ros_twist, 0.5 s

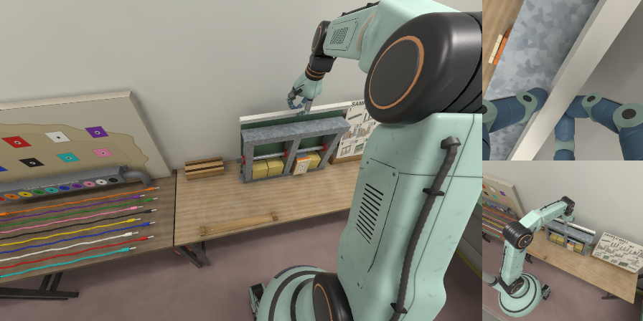R 568 -141 377, 23 0 -97, 97 0 23, 12, tips 0 -23 147, 9 6 144, -7 6 145. Base. Head -12 50. Camera 46 194 759, 63 -13 -77, -21 -98 0

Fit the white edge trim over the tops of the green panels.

twist: {linear: {x: 0.013, y: -0.006, z: -0.007}, angular: {x: 0.01, y: -0.10, z: -0.01}}
gripper: {position: 0.000}
thumb: {thumb_x: 0.000, thumb_y: 0.000, thumb_z: 0.000}
index: {index_x: 0.000, index_y: 0.000, index_z: 0.000}
middle: {middle_x: 0.000, middle_y: 0.000, middle_z: 0.000}
cmd_vel: {linear: {x: 0.000, y: 0.000}, angular: {z: 0.000}}
head: {pan: 0.00, tilt: 0.00}
